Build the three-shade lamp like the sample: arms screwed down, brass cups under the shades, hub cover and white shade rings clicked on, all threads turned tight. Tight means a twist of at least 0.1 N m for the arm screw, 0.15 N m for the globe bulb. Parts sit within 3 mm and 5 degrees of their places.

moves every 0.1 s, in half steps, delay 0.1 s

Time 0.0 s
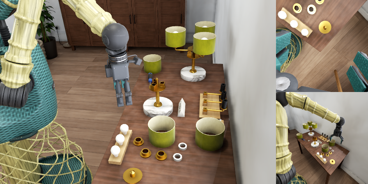C533 R477633450500600501517501401112e398534530

hold
R500496500
R500486500e500488500
R498474500e500472500
R498462502e500460500
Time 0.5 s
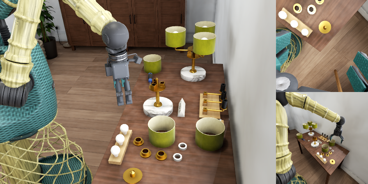C533 R477631450500600501517501401112e398533530

R498452502e498456500
R500446500e496456500
R500452500e498458500
R500458502e500460500
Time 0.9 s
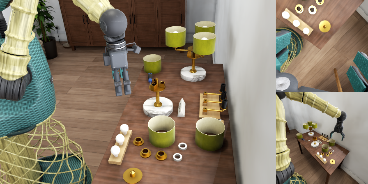C533 R477620450500600501517501401112e397524530

R500460502e500460500
R500458500e500460500
R500460500e502460500
R500460500e502458500
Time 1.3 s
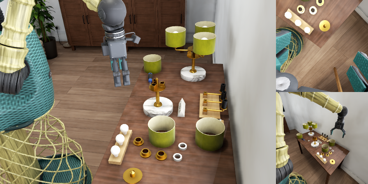C533 R477612450500600501517501401112e397515530

R500458500e500456500
R500456502e500456500
R500456502e500456500
R500456500e500456500
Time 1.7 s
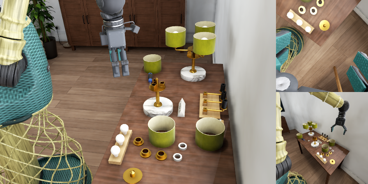C533 R477602450500600501517501401112e397506530

R500456500e500458500
R498462500e502460500
R498474500e504462500
R500488502e504478498
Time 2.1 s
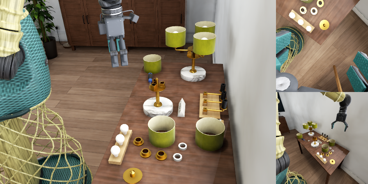C533 R477594450500600501517501401112e398497530

hold
hold
hold
hold
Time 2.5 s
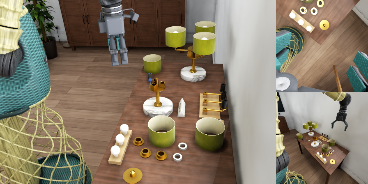C533 R477593450500600501517501401112e398494530

hold
Re490492486
Re479480467
Re471476455
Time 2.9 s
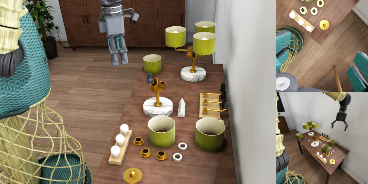C533 R477593450500600501517501401112e397493529

Re477482463
hold
hold
hold
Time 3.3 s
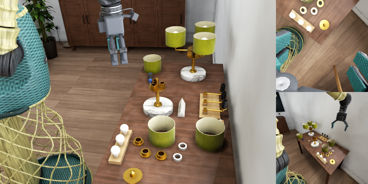C533 R477593450500600501517501401112e393490522

hold
hold
B502500504
B510500517
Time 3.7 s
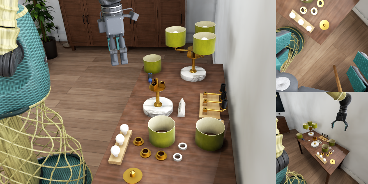C533 R477593450500600501517501401112e393490522

R502500502 B520501535
R510502507 B528501550
B533502558
R501500506 B535502563
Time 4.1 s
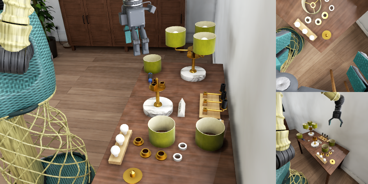C533 R497593470500600501528501404112e402490531

B534502560
B529501550
R499498498 B521501536
B511500520
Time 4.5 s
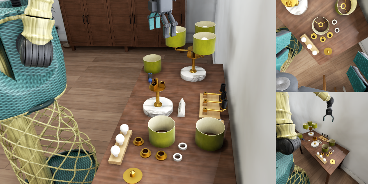C533 R520593505500600500543500410112e418490549

R492496493
R492496493
hold
hold
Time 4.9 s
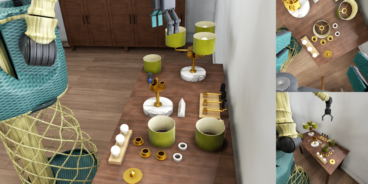C533 R522593508500600501545501411112e420490552

hold
hold
hold
hold
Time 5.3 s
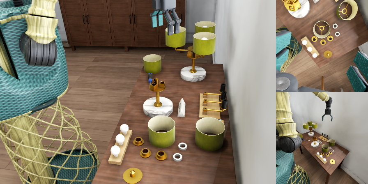C533 R522593508500600501545501411112e420490552

hold
E496500
E477503
E451506
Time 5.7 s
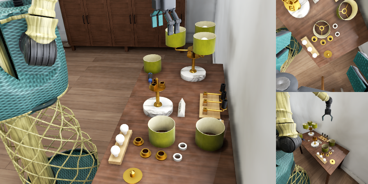C533 R522593508500600501545501411112e420490552

E430508
E430507
E451505
hold
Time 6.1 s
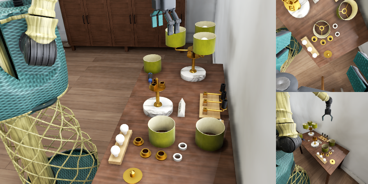C533 R522593508500600501545501411112e420490552

hold
hold
hold
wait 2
R508512504500502500460
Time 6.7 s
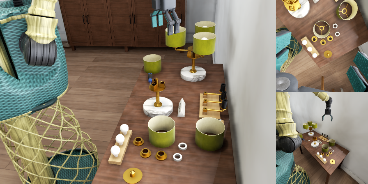C533 R522593508500600501545501411112e420490552

R518528510500506500460
R532552518500510500460
R544570524500512500460
R550582526498514500465e574538526
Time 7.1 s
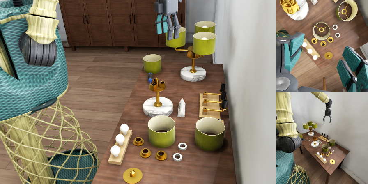C533 R526599510500600501541501409071e426492553

R552586528498516500500e578544530
R554586530500516500500e576548524
R554586528500516500500
R554586526500516500500
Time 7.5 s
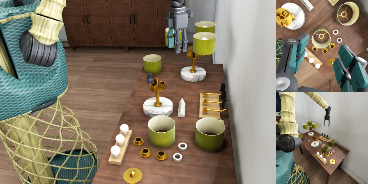C533 R537617516499600500531501405049e442501559

R554586528500516498500
R554586530500516498500e568558522
R554586530500516500500
R554586530500516500500
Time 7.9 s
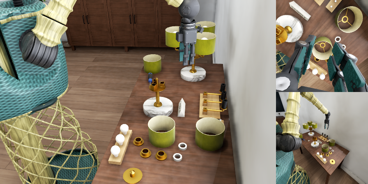C533 R549636522498600500519501402036e458513562

R554588528500516498500
R554586528500516498500e560570518
R554586528500516498500e558576520
R556586530500516498500
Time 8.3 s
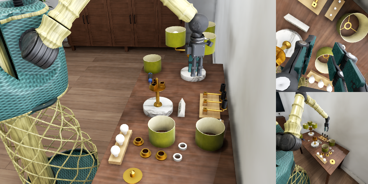C533 R561656528497600500507500400036e472528566

R556586528500516500500
R554586528500516500500
R554586530500518498500e548584512
R554586530500518498500e546588510
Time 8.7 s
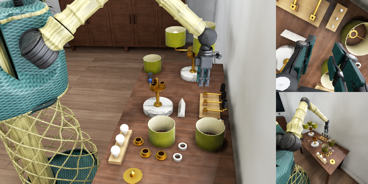C533 R572675534496600500495500400036e484545568

R554586530500516498500e544590506
R552584528500514498500e540588500
R550576526500514498500e534582498
R538558520502512498500e526568498
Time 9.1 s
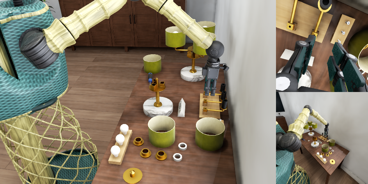C533 R584693540496600500483499402036e494565570

R524536514e516542498
R510514506500502498500e508516496
R502500502e502502498
hold
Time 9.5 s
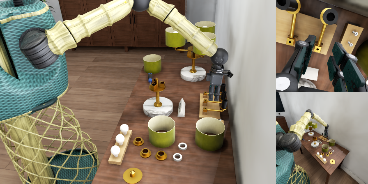C533 R590703543496600501477500403036e497575569

hold
hold
hold
R502510500
R502524502
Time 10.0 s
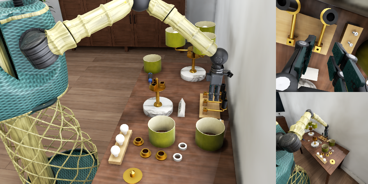C533 R590702543496600501477500403036e497575569

R504544502502500500500
R508558502
R508566502502500500500
R506566502502498500500e516552490
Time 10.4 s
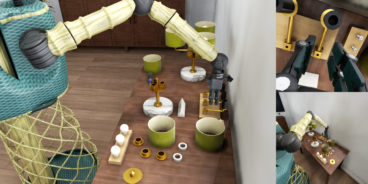C533 R591711544496600501477501403036e500581568

R504556500e514550494
R502544502
R500530502
R500518500500500500500
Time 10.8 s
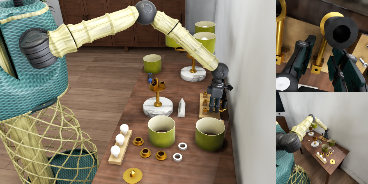C533 R592724544496600502478501402036e503591566

hold
hold
R498498502500500500464
R498498502
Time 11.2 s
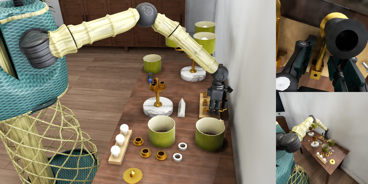C533 R592726544496600502478501402036e503593565

hold
hold
hold
R500494500
R500486500
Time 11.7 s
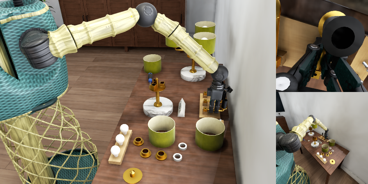C533 R592726544495600502478501403009e503593565

R500474500
R500462502
R498456500
R498454500
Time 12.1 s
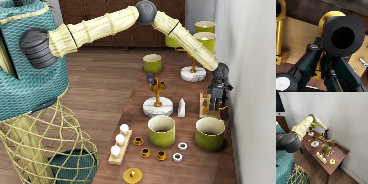C533 R592722544496600502478501402009e503590566

R500462502
R500474502
R500486500
hold
